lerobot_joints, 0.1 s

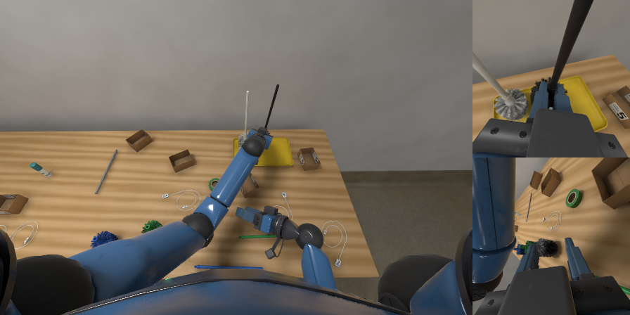R joints -4 -35 132 58 -62 -12, 329 -29 987, 47 79 -40, 33 -57 -75, 46. L joints -33 26 77 -14 -46 10, 687 -126 999, 80 -31 -52, -40 -91 -8, 15. Torso joints 726. Base. Head 0 55. Camera 103 -1 1641, 57 0 -82, 0 -100 0
{"right_j1.pos": -4.5, "right_j2.pos": -34.6, "right_j3.pos": 132.2, "right_j4.pos": 58.3, "right_j5.pos": -61.9, "right_j6.pos": -11.6, "right_grip.pos": 49, "left_j1.pos": -32.5, "left_j2.pos": 25.7, "left_j3.pos": 77.3, "left_j4.pos": -13.8, "left_j5.pos": -45.7, "left_j6.pos": 10.3, "left_grip.pos": 16, "t1.pos": 726.3, "forward.pos": 0.0, "left.pos": 0.0, "turn_left.pos": 0.0, "pan.pos": -0.1, "tilt.pos": 55.0}

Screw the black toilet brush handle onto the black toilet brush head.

{"right_j1.pos": -6.4, "right_j2.pos": -36.6, "right_j3.pos": 132.9, "right_j4.pos": 55.9, "right_j5.pos": -63.4, "right_j6.pos": -30.9, "right_grip.pos": 49, "left_j1.pos": -31.8, "left_j2.pos": 29.4, "left_j3.pos": 67.6, "left_j4.pos": -15.6, "left_j5.pos": -41.4, "left_j6.pos": 17.5, "left_grip.pos": 0, "t1.pos": 726.3, "forward.pos": 0.0, "left.pos": -0.1, "turn_left.pos": 0.0, "pan.pos": -0.2, "tilt.pos": 55.0}
